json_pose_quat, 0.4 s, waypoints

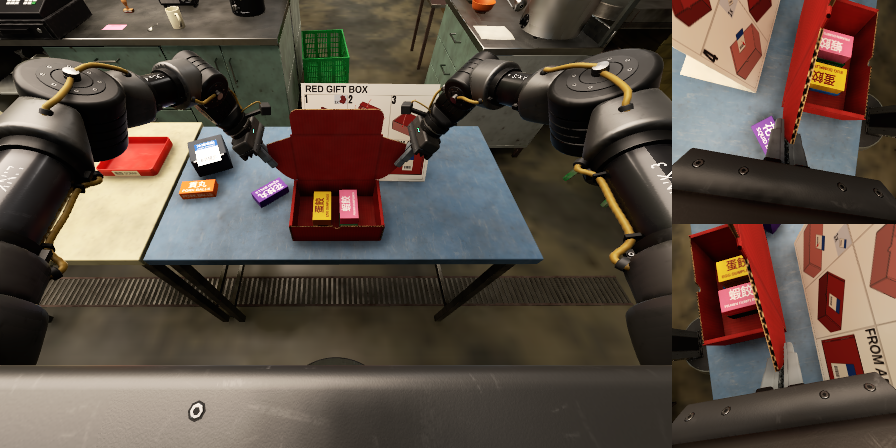R 693 -182 158, 0 47 -88, 100 0 0, 3. L 691 182 156, 1 -47 -88, -100 0 -1, 2. Base. Head 0 56. Camera 121 0 683, 56 0 -83, 0 -100 0
{"right": {"position": [0.693, -0.182, 0.158], "rotation": [0.169, -0.686, -0.687, -0.172], "gripper": 0.003}, "left": {"position": [0.691, 0.182, 0.156], "rotation": [0.169, 0.686, -0.686, 0.173], "gripper": 0.002}, "base": [0.000, 0.000, 0.000], "head": [0.000, 0.978]}

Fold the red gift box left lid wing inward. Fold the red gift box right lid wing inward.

{"right": {"position": [0.691, -0.182, 0.157], "rotation": [0.166, -0.697, -0.675, -0.174], "gripper": 0.000}, "left": {"position": [0.690, 0.181, 0.156], "rotation": [0.169, 0.699, -0.673, 0.173], "gripper": 0.000}}
